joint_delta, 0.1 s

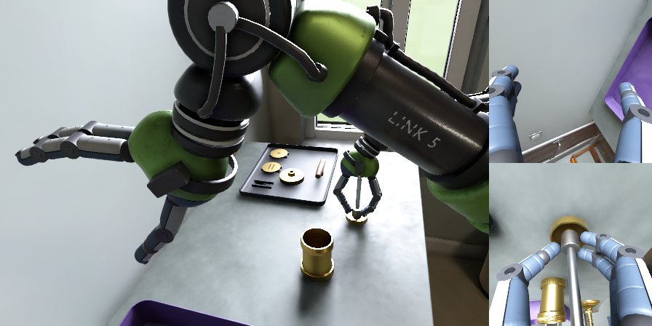R joints 4 -7 81 29 -39 167, 458 -169 34, -3 34 -94, -100 1 4, 24, tips 0 -22 145, 12 21 147, -12 16 146. L joints 11 17 109 0 -103 0, 683 342 410, 87 18 -46, -45 -9 -89, 126, tips 0 75 145, 12 -74 147, -12 -74 147. Torso joints 810. Base. Camera 429 525 598, 37 -78 -51, -93 -36 -12

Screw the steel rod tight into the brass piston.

R524536467617393269506t500498501i500502500m500507500 L500500499500500500500 B500500500
